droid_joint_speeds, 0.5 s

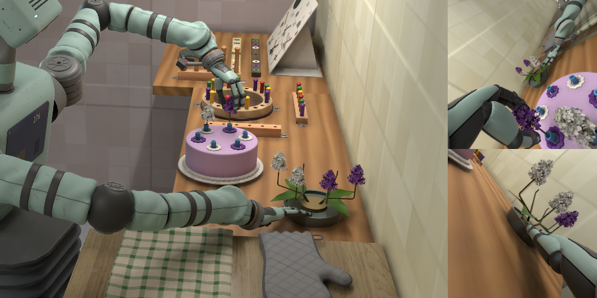R joints 89 15 -84 54 -130 23 -151, 651 139 -19, 25 25 -93, 65 67 35, 24, tips 47 87 62, 23 120 81, 4 129 86. L joints 94 121 -94 104 154 -45 -39, 454 477 157, 21 -9 -97, -84 49 -23, 32, tips 12 -14 105, 20 -60 106, 5 -58 105. Torso joints 203. Base. Camera 837 -1318 857, -20 89 -41, 97 23 4

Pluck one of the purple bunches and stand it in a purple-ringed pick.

[0.00, 0.00, 0.00, 0.00, 0.00, 0.00, 0.00, 0.73, 0.000, 0.000, 0.000, 0.000, 0.002, -0.001, 0.000, 0.000, 0.000, -0.01, -0.04, -0.09, -0.04, 0.11, 0.04, -0.14, 0.78, 0.001, 0.005, 0.000, 0.000, -0.002, 0.000, 0.000, -0.005, 0.001, 0.000, 0.000, 0.000, 0.000]
